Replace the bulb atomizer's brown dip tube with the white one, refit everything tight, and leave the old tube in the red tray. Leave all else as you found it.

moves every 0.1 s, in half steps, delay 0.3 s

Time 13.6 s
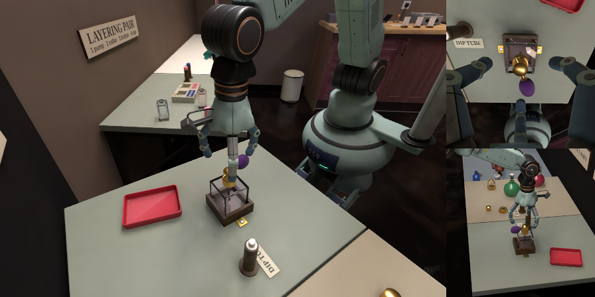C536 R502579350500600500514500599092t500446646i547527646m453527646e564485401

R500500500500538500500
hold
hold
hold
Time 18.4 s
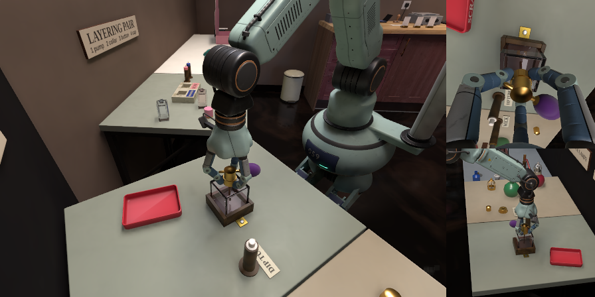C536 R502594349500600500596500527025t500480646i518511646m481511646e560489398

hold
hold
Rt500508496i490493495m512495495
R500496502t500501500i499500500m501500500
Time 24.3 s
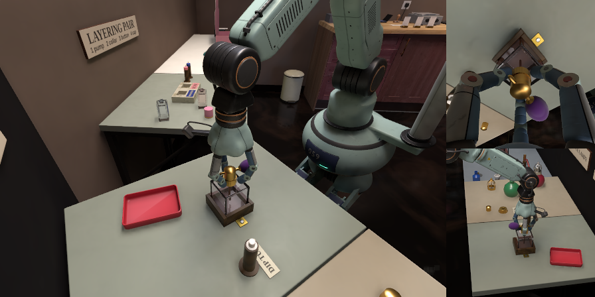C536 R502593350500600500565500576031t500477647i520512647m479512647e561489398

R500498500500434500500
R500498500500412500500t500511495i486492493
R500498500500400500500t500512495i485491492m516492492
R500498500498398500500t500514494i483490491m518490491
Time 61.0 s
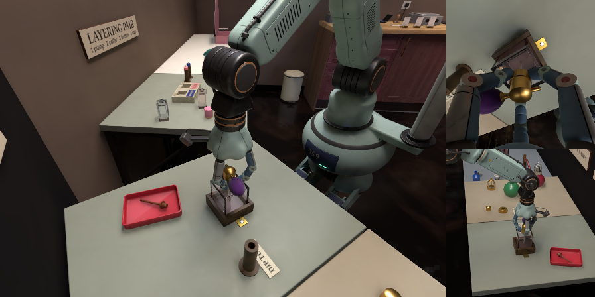C536 R502594349500600500560500580025t500479645i518510645m482510645e560489398

R500500500500500500500
Rt500511495i486492493m514492493
R500498500t500504499i495497498m505497498
R500496500t500499500i501500500m499500500
Rt500497500i503501500m497501500
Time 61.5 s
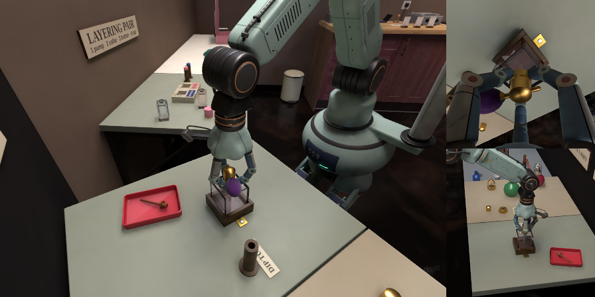C536 R502594349500600500564500577025t500479645i518510645m482510645e560489398

Rt500495500i504502500m496502500
R500496500t500482500i516509500m484509500
R500490500t500472501i525515501m475514501
R500472500t500475501i522513501m478513501
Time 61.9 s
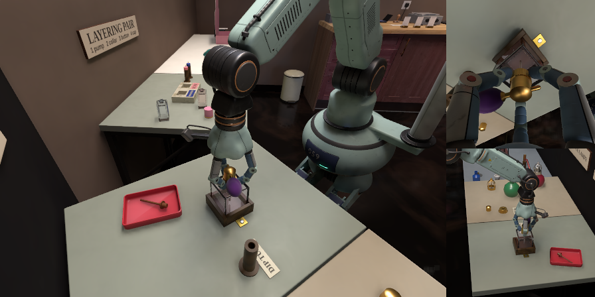C536 R502594349500600500564500577032t500476646i521512646m479512645e560489398

R502456500
R502444500
R500444500500496500500
R498460500500474500500m499501500
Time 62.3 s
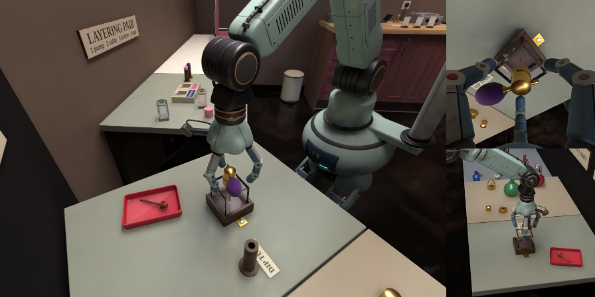C536 R502588349500600500564500577087t500448647i544525647m456525647e562487399

R500482500500448500500
R500494500500422500500
R500498500500402500500
R500500500500392500500
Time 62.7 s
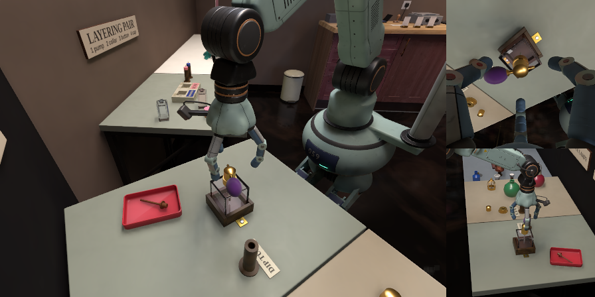C536 R502580349500600500552500585091t500446647i546526647m454527647e564485401

R500502500500392500500
R500502500500390500500
R500500500500390500500
R500500500500390498500
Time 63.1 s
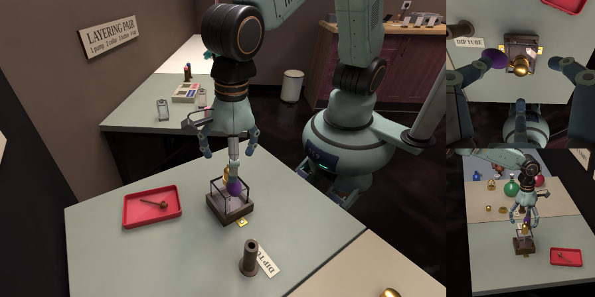C536 R502579349500600500471500596091t500446647i546526647m454527647e564485401

R500500500498390498500
R498500500498390500500
R500500502500390500500
R500500500500392500500
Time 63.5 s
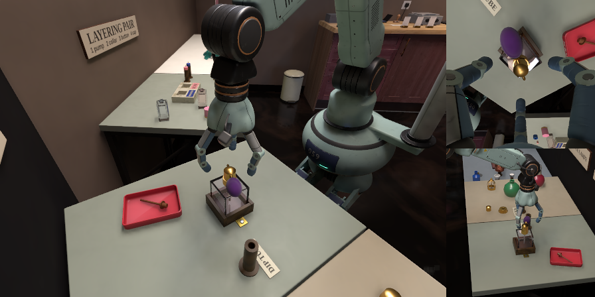C536 R502579349500600500415500553091t500446647i546526647m454527647e564485401

R500500500500390500500
R500500500500390500500
R500500500500390500500
R500500500500390498500
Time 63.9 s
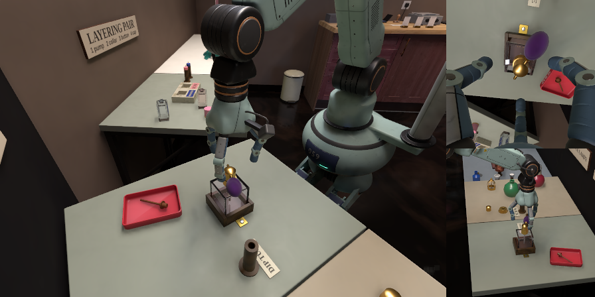C536 R502579349500600500407500462091t500446647i546526647m454527647e564485401

R500500500500392498500
R500500500498390500500
R500500500498390500500
R500500500500392500500
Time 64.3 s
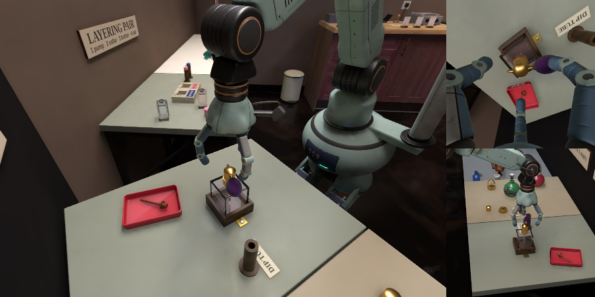C536 R502579349500600500456500410091t500446647i546526647m454527647e564485401

R500500500500390500500
R500500500500390500500
R500500500500390500500
R500500500500390500500
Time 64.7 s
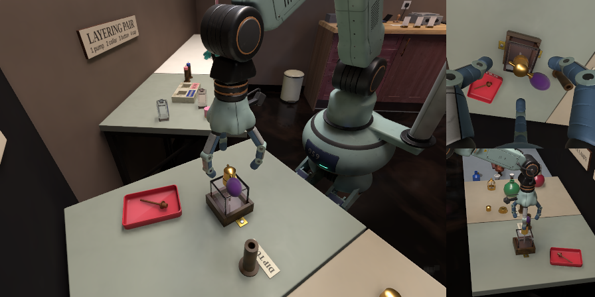C536 R502579349500600500546500411091t500446647i546526647m454527647e564485401

R500500500500390500500
R500500500498390500500
R500500500498394500500
R500500500500412500500
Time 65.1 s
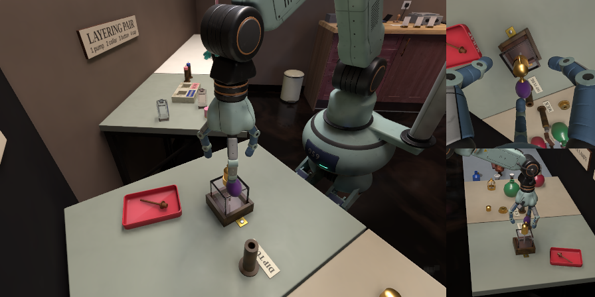C536 R502579349500600500593500464091t500446647i546526647m454527647e564485401

R500500500500434500500
R500500500500462500500
hold
hold
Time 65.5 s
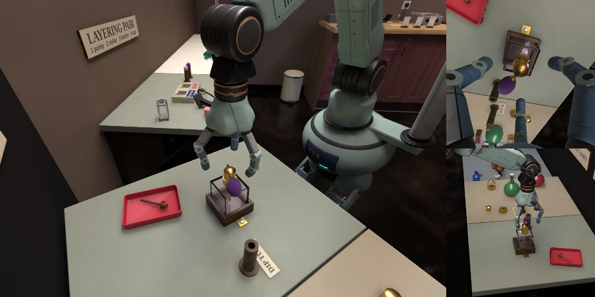C536 R502579349500600500594500535091t500446647i546526647m454527647e564485401

R502524500500498500500t500506500i495498500m505497500
R502548500500494500500t500512500i490495500m510494500
R500558500t500512500i490494500m510494500
R500558500t500512500i490494500m510494500
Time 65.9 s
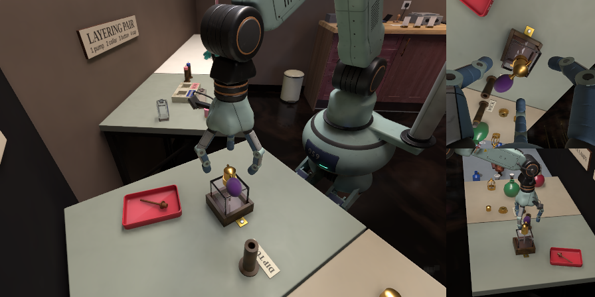C536 R502581349500600500589500545089t500447647i545526647m454527647e564486401

R500542500t500512500i489494500m510494500
R500524500t500513500i489494500m511494500
R500508500t500513500i489493500m511494500
Rt500513500i489493500m511494500
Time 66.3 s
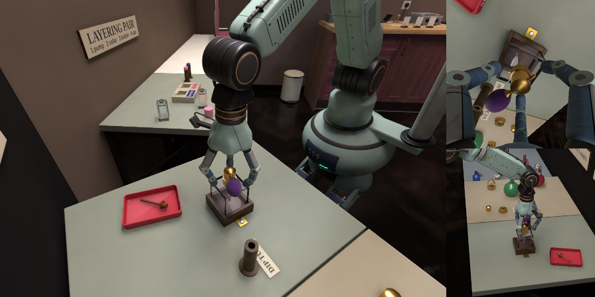C536 R502593349500600500588500547059t500463647i533519647m467519647e561489398

R500500500t500506500i490494500m511494500
R500500500500504500500t500506499i494497499m505497499
R500500500500518500500t500502499i498499499m501499499
R500500500500536500500t500509497i490495495m508495496
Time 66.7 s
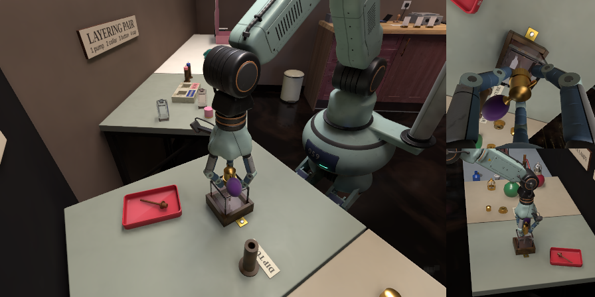C536 R502594349500600500588500547030t500478647i520511647m480512647e560489398

R500500500500566500500t500514494i482490491m516490492
R500500500500592500500t500518491i477487487m521487488
R500500500500604500500i478488487
R500500500502604500500
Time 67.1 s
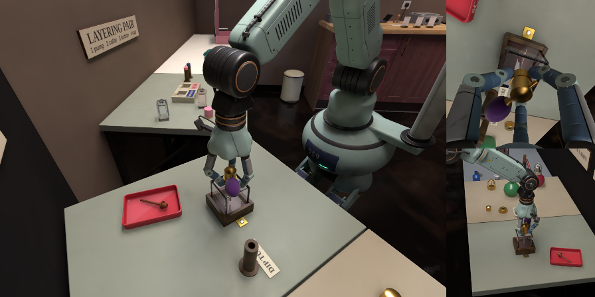C536 R502594349500600500598500520026t500480647i519510647m481511646e560489398

R500500500502606500500
R500500500500604500500
R500500500500602500500
R500500500500604500500
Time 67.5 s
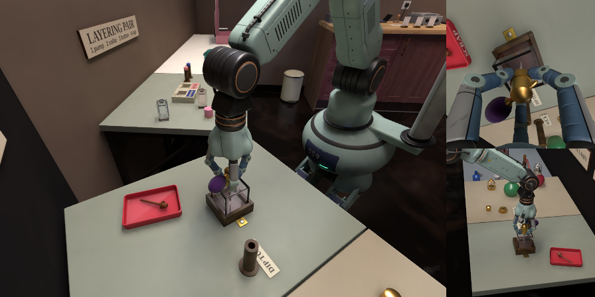C536 R502594349500600500583500444025t500481646i518510646m482511646e560489398

R500500500500604500500
R500500500502604500500
R500500500502604500500
R500500498500606500500
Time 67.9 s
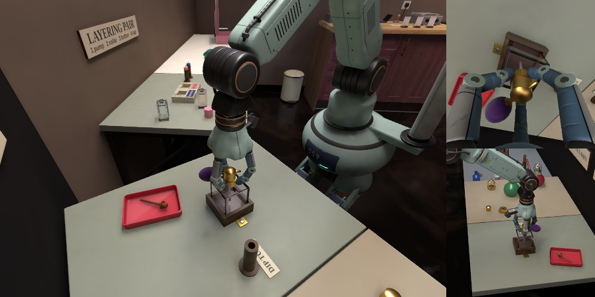C536 R502594349500600500519500402025t500481646i518510646m482511646e560489398

R500500500500606500500
R500500500500606500500
R498500500500604500500
R498500500500604500500
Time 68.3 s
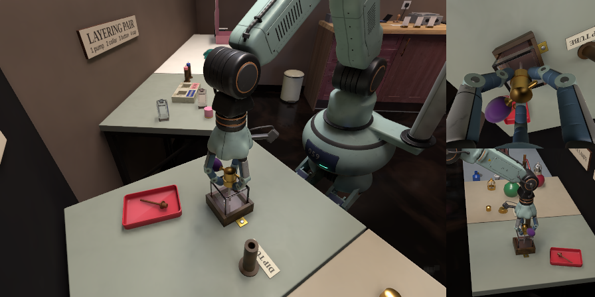C536 R502595349500600500444500417025t500481646i518510646m482511646e560489398

R500500500502604500500
R500500500502604500500
R500500500500606500500
R500500500500604500500
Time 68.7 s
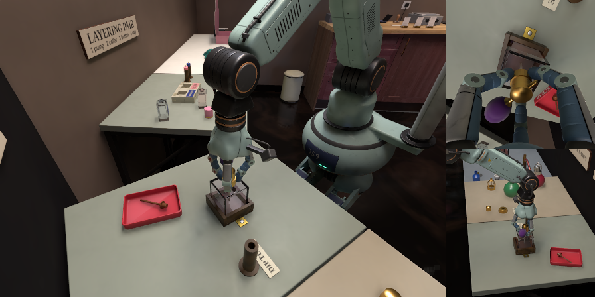C536 R502595349500600500404500471025t500481646i518510646m482511646e560489398

R500500500500604500500
R500500500500600500500
R500500502500586500500
R500500502502564500500
